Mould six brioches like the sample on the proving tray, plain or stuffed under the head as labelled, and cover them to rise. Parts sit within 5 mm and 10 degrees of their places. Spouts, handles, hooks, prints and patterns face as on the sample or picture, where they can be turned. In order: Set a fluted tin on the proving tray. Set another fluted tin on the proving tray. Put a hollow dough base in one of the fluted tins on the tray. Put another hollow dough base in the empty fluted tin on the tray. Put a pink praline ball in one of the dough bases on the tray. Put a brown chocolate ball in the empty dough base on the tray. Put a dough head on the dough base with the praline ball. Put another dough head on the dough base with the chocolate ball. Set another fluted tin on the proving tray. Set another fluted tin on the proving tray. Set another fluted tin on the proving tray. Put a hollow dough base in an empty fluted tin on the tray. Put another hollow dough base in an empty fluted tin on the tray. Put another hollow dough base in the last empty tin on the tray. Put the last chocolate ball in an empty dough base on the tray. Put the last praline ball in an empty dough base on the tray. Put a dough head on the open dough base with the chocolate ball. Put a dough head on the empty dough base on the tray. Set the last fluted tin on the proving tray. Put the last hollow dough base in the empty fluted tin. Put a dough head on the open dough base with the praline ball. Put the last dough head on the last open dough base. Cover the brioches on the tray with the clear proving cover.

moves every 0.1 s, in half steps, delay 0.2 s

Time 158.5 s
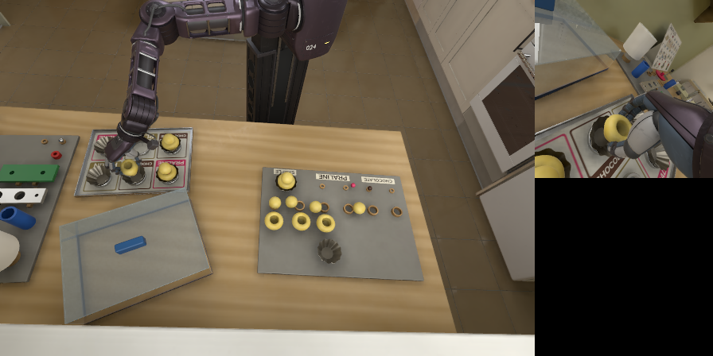C561 R410677354500600500413500450041t512512604i520566605m505566605r491535549l482535544e436617432

Ri500499500
R503498500
hold
Rt500507499i500498500m501496499
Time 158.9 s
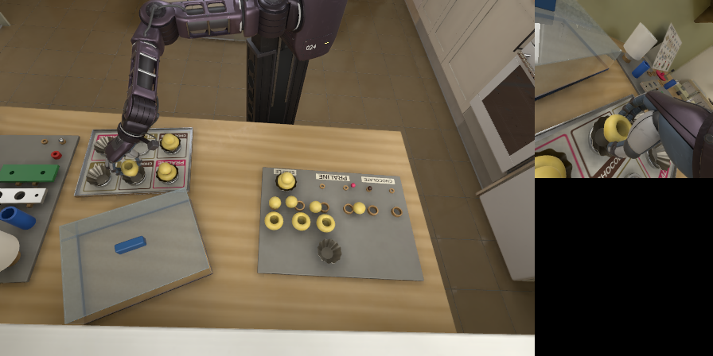C561 R411678353500600500413500450042t512512605i520566605m505566605r491535549l482535544e436617432

R503500500
R503512500
R503526500
R501530501t501506500
R501524501
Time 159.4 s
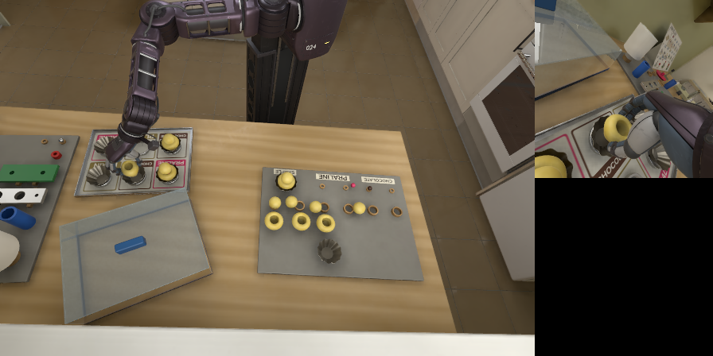C561 R411679353500600500413500450041t512512604i520566605m506566605r491535549l482535544e436617431

R503512500
hold
Rt500505499
hold
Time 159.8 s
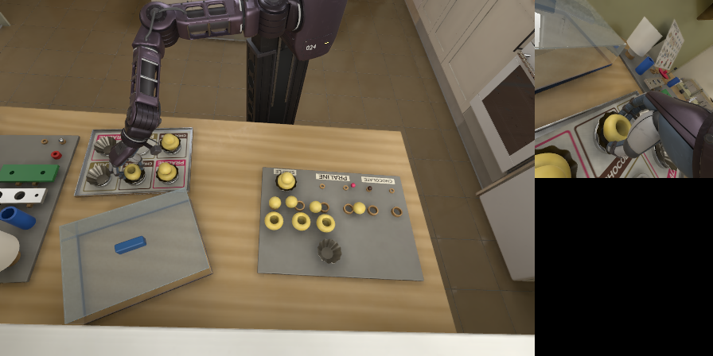C561 R411684353500600500413500450041t513512605i520566605m506566605r491535549l482535544e436617430

hold
Rt500503500i500499500m500498500
R503500500t500500501i500501500m500501500
Rt500498500i500502500m500502500
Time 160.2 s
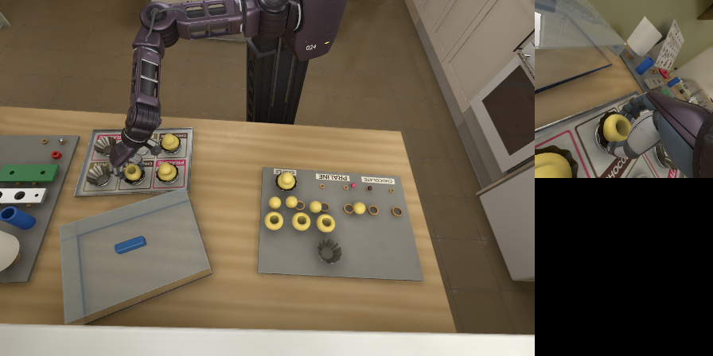C561 R411684353500600500413500450042t513512604i520566605m506566605r491535549l482535544e436617430

Rt500496500i500505500m500504500
Rt500490500i500511500m500511500r500500501l500500501
Rt500489500i500512500m500511500r500499504l500500502
R501494501i500508500m500509500l501498504
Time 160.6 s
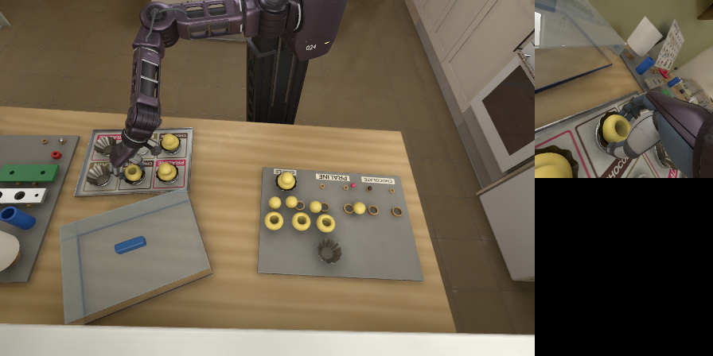C561 R411684353500600500413500450048t513509605i520570606m506569605r491535549l482535544e436617430

R501488501r500499504
R503466500t500499500m500501500
R507442499r500500502l500500501e496498513
R526422495499494499500l500500501e496500518
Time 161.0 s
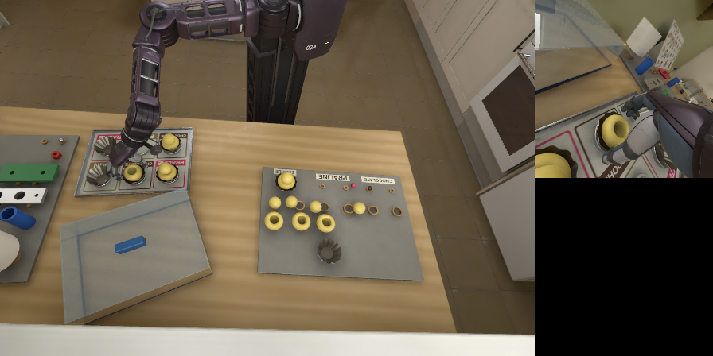C561 R411682354500600500413500450068t513499605i520580606m506579605r491534554l482533548e436616431

R550418488499486499500l500500501e496502513
R578440480499480499500l500500501
R601470472499478499500
R614490465497476497500
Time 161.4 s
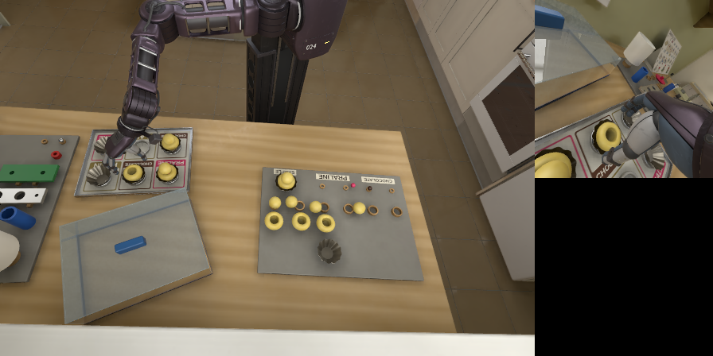C561 R417668352501600499416500445068t513499605i520580606m506579605r491534555l482533549e436616434

R618498463497476497500
R618498466497476497500
R618500469497476497500
R616500468496476496500
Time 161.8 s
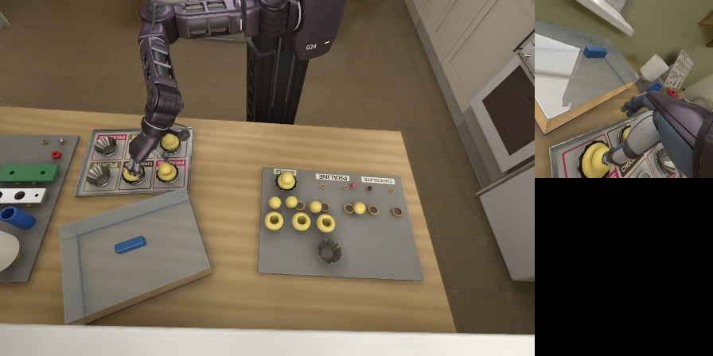C561 R439666345502600497426500432068t513499605i520580606m506579605r491534555l482533550e437616427

R618500466496476496500
R618498466497476497500
R616498468497476497500
R615500469497476497500
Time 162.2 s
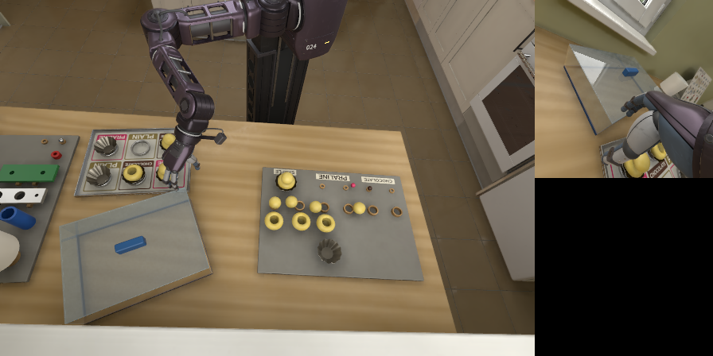C561 R462666339505600496438499421068t513499605i520580606m506579605r491534555l482533550e441616417

R615500469496476499500
R616500468496476499500
R616498468497478497500
R616498468497478497500
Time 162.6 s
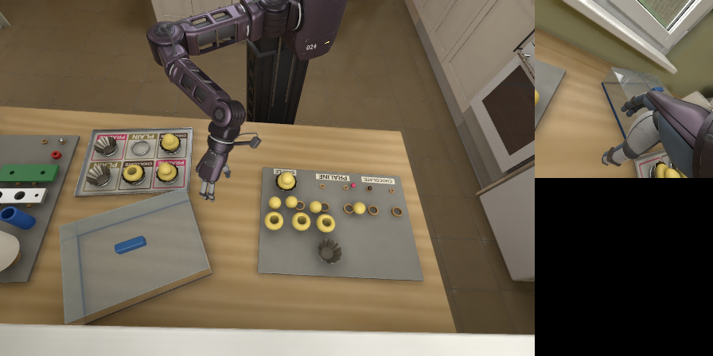C561 R484666332507600494452498412068t513499605i520580606m506579605r491534555l482533550e448617405

R615498469496476496500e555498438
R615500469496476496500e559496440
R616498468494476497500e566498441
R615500469496476499500e567502446
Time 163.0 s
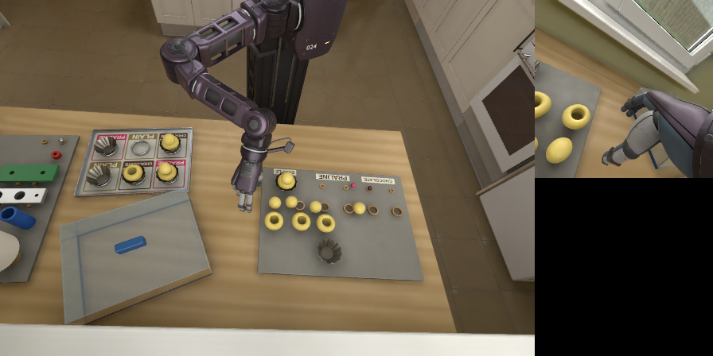C561 R507666326510599494466497406068t513499605i520580606m506579605r491534555l482533550e459618392

R612504469497476497500
R597520473497480497500
R578538480497486497500
R544544491497492500500
